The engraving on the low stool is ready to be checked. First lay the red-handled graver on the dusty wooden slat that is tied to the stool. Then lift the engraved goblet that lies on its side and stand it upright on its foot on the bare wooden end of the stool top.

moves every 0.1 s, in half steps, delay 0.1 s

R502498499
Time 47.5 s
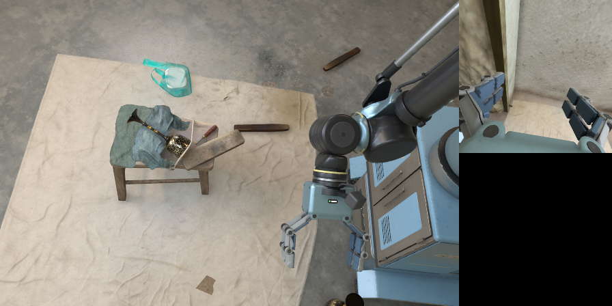C562 R558680289495550413400496503120

R499500506
R493504514502502499500
R485512531506506498500
R476522551509510496500
R466532569509512496500
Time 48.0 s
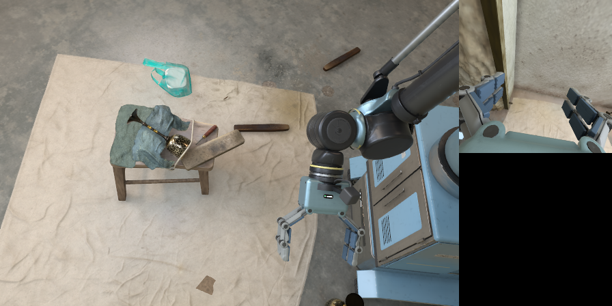C562 R555683295493553415400497507120

R460538581511512495500
R457542588511512495500
R458544589513514494500
R458546589514514496500
R458546589514512496500
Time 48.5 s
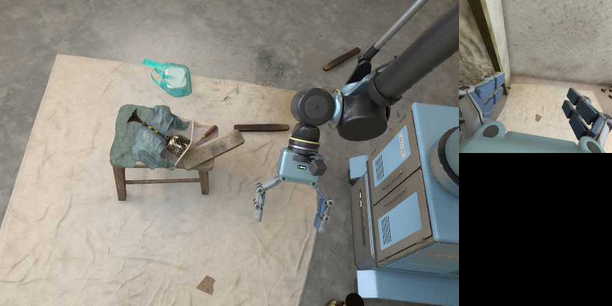C562 R545693315487560421401501517120

R459548591513512494500
R461550590513514494460
R461550590514514496460
R462550592514514496460
R463552591513512494460
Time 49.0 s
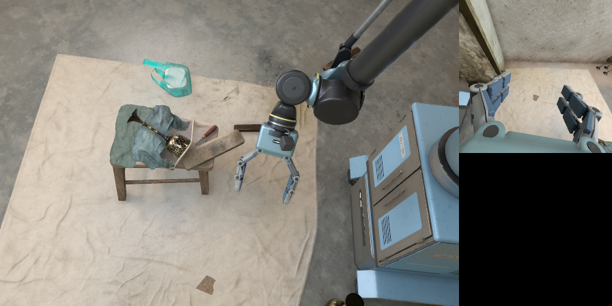C562 R534706339481568429404503528092

R463552591513512494460
R463554591514514496463
R464554592514514496500
R466554591513512494500
R466556591513512494500
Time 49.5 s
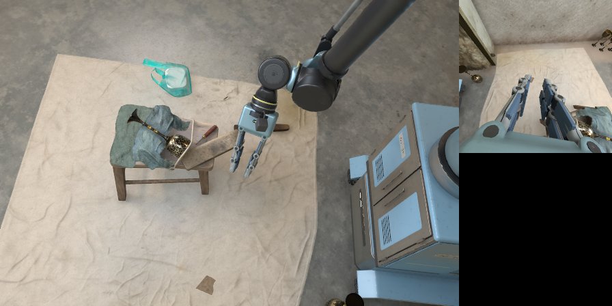C562 R525721363477576439408504539027

R466558591514514496500
R467558593514514496500
R469558592511514495500
R469560592511512495500
R469562592513512494500
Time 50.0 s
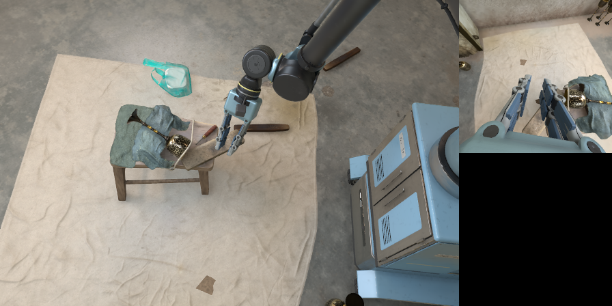C562 R516738389474583451414504551027

R472560592514514496500
R472562592514514496500
R472562592514514496500
R473560587513512494500
R478554576511512495500
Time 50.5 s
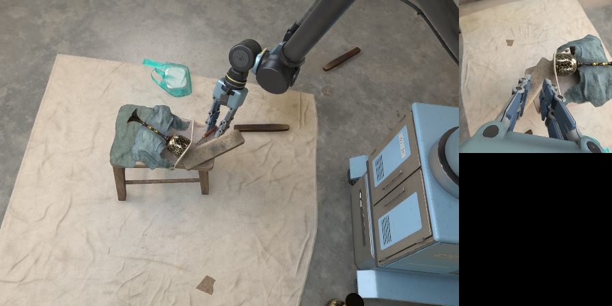C562 R509753410473588462420502560027

R483542559509510496500
R489526538508508497500
R494512520
R498504508
hold
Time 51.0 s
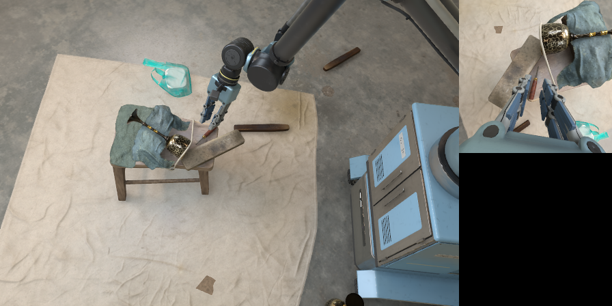C562 R506762422474591469424500565027

hold
hold
hold
R502496499
R502494499
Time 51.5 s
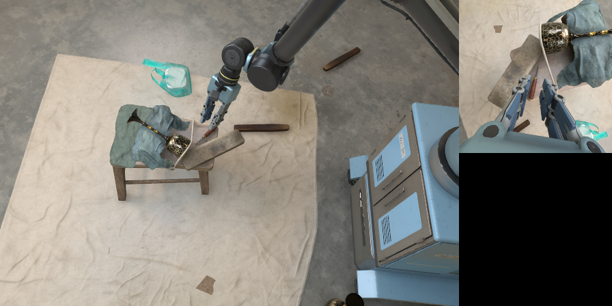C562 R506762422473591469424500565027

hold
hold
R500500500
R500506500
R499514498
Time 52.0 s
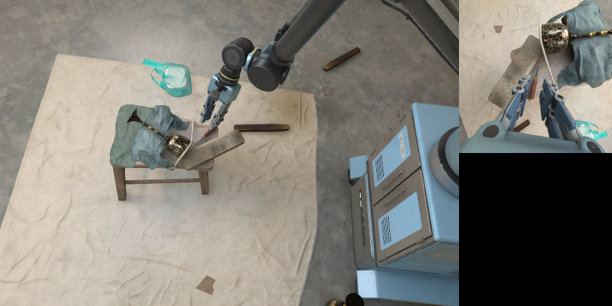C562 R506762422473591469424500565027

R498528497
R497540495499500503500
R496544498
R498540497498500501500
R499534498
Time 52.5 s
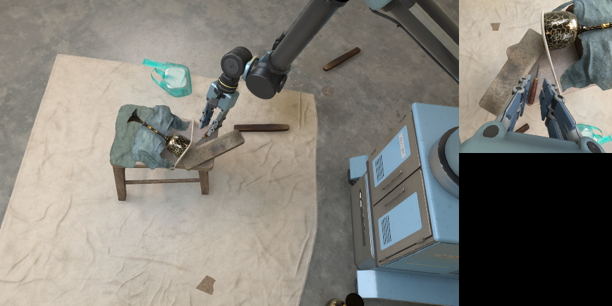C562 R505772421472591468424500565027

R500526500
R500516500
R502508499
hold
hold
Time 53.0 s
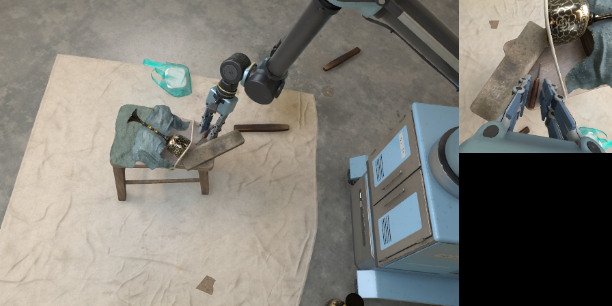C562 R505777421472591468424500565027

R500498500500500500481
hold
hold
hold
hold
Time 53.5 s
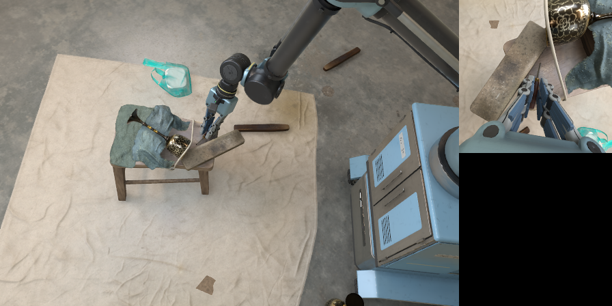C562 R505777421473591468424500565012

hold
R501490502
R502482503
R506468506
R508462505500498500500
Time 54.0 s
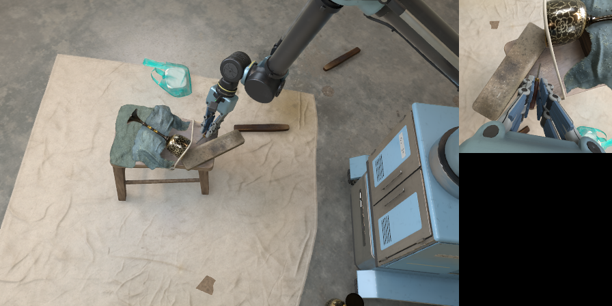C562 R505775421473591468424500565012

R508464495500494500500
R508476483500490500500
R508488464500488500500
R509496451500484500500
R507500445500482500500
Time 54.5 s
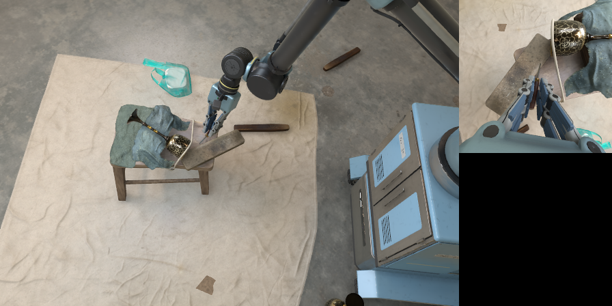C562 R507769415476591466418500558012

R508498450498484501500
R505498463498488501500
R505498478500492500500
R503498491
hold
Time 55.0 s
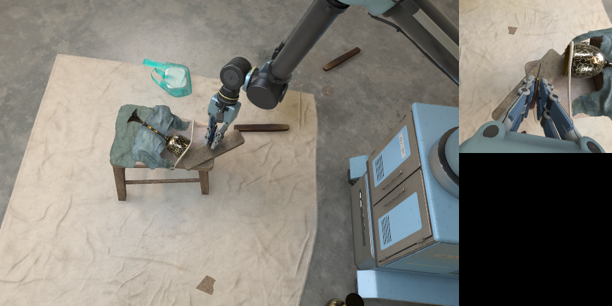C562 R508769407479591464413500550012

hold
R500500500
R500506500
R500512500
R500516500
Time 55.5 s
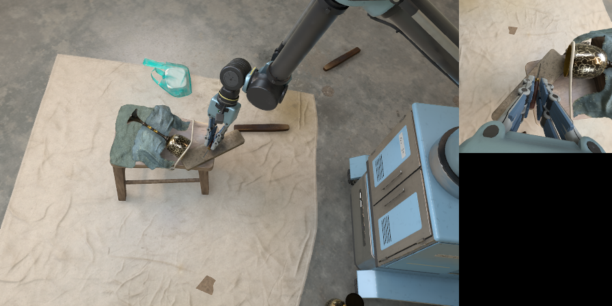C562 R508770407479591464413500550012

R500512500
R500508500
hold
hold
hold
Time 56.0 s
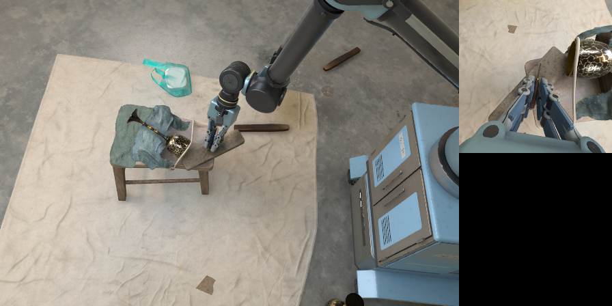C562 R508773406479591464413500550012

R503498501500500500514
hold
hold
hold
hold
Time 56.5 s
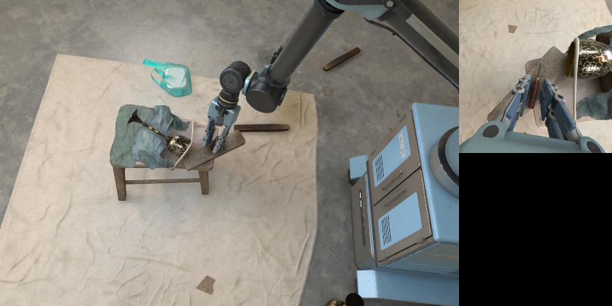C562 R509773407479591464413500550027

hold
hold
hold
R500488500
R500474500
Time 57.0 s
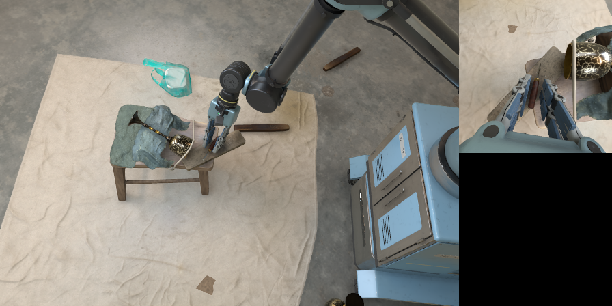C562 R508772407479591464413500550027

R500450500
R500430500
R499416498504496502500
R494412499508492505500
R490422499513484506500
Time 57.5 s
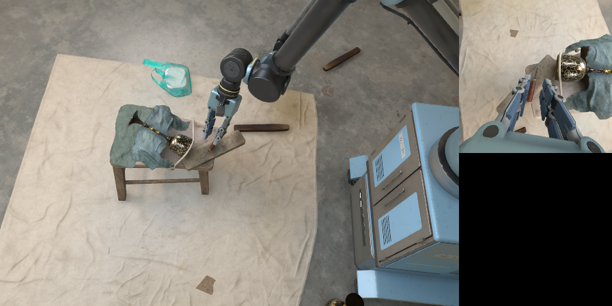C562 R508755407479591465412498547027

R484440501522476507500
R476464499524472508500
R473484499525472510500
R473496499525472510500
R476496499527472509500
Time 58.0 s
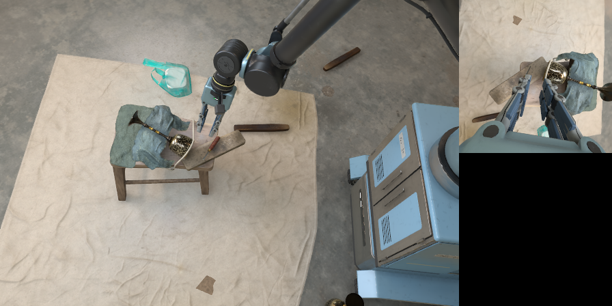C562 R502746406480595478405486526027

R473498499527470509500
R471498500528470510500
R473498499525472510500
R476496499525472510500
R474498500527472509500
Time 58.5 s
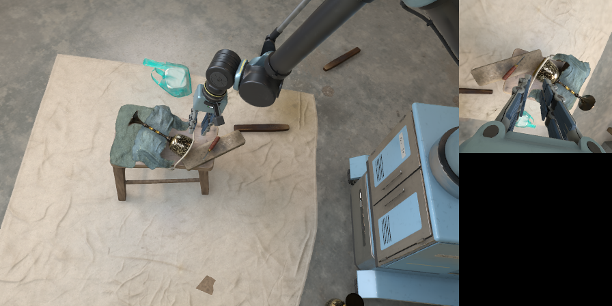C562 R495746406475597497404475492027

R473498499527472509500
R471498500527472509500
R473496499525470510500
R473496499525470510500
R473496499527472509500
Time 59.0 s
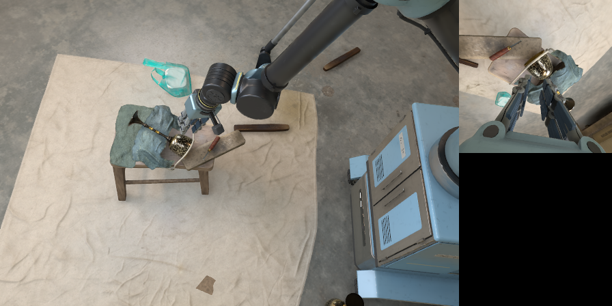C562 R487746406466593512412473461027

R473498499527472509500
R474498500525472510500
R473496499525470510500
R473496499527470509500
R473496499527472509500
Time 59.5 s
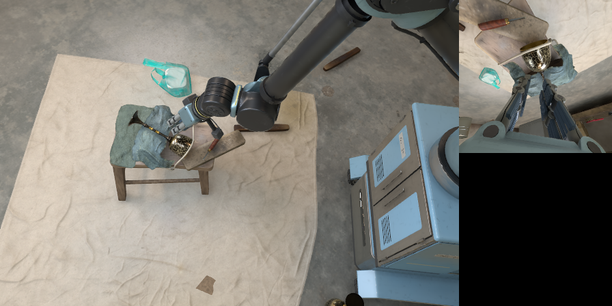C562 R480746406456587522426479436027

R473496499525472510500
R473496499525472510500
R473496499525472510500
R475496497525472510500
R477498498524474508500
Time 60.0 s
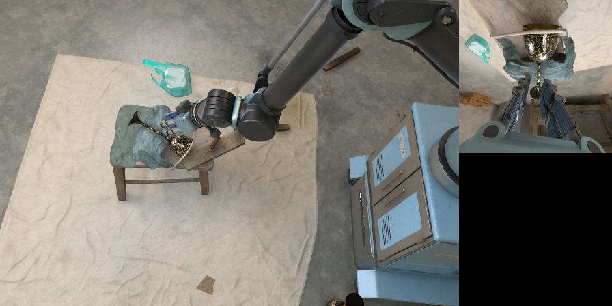C562 R473746406443577529446491416027

R486498500519480507500
R493496500512488504500
R497496499507494503500
hold
hold
